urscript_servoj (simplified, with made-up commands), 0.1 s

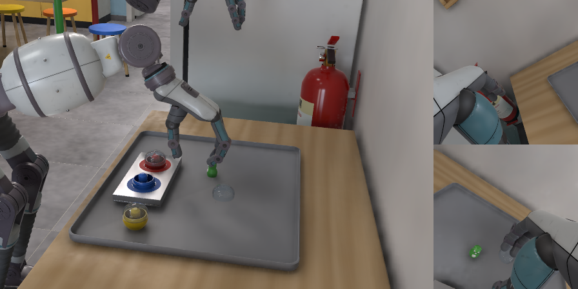R joints 26 42 -7 110 27 -75 29, 656 -408 847, -1 0 -100, 98 -17 -1, 57, tips 21 19 153, 34 97 155, 9 97 155. L joints 71 21 -54 116 26 -107 60, 662 -34 1048, 0 0 -100, -100 0 0, 119, tips 21 14 152, 30 -130 154, 6 -130 154. Torso joints 510. Camera 719 -1364 1324, -2 90 -43, 100 4 5
right: servoj([0.4509, 0.7259, -0.1193, 1.9203, 0.4751, -1.3089, 0.4995])
right: rq_move(132)
right: set_thumb([0.021, 0.019, 0.153])
right: set_index([0.034, 0.097, 0.155])
right: set_middle([0.009, 0.097, 0.155])
left: servoj([1.2449, 0.3663, -0.9386, 2.0262, 0.4521, -1.8630, 1.0557])
left: rq_move(0)
left: set_thumb([0.021, 0.014, 0.152])
left: set_index([0.030, -0.130, 0.154])
left: set_middle([0.006, -0.130, 0.154])
set_torso([0.510])

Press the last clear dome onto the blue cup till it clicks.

right: servoj([0.5332, 0.7130, -0.1445, 1.7949, 0.4913, -1.2612, 0.4438])
right: set_thumb([0.022, 0.019, 0.153])
left: servoj([1.2439, 0.3666, -0.9380, 2.0257, 0.4530, -1.8618, 1.0556])
